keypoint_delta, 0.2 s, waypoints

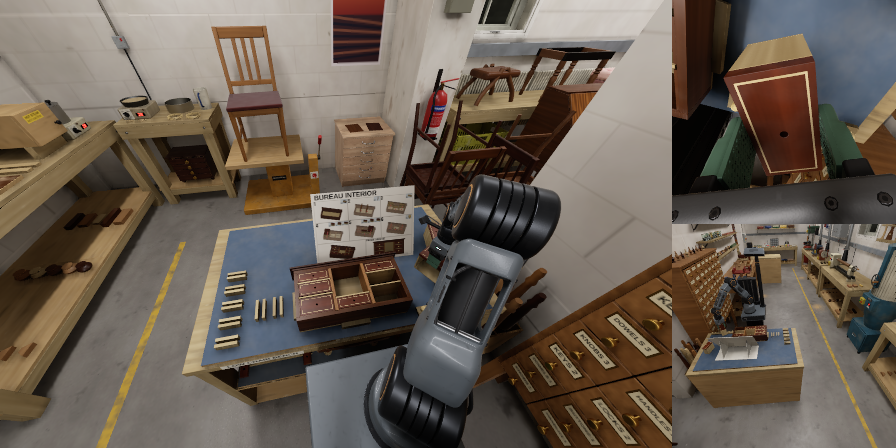R 344 609 459, 1 100 0, 77 -1 64, 56. Base. Head -11 44. Camera 1562, 0 70 71, 100 0 0

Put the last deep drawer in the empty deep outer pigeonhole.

R461480480491500538505500462 B500500500 E499500
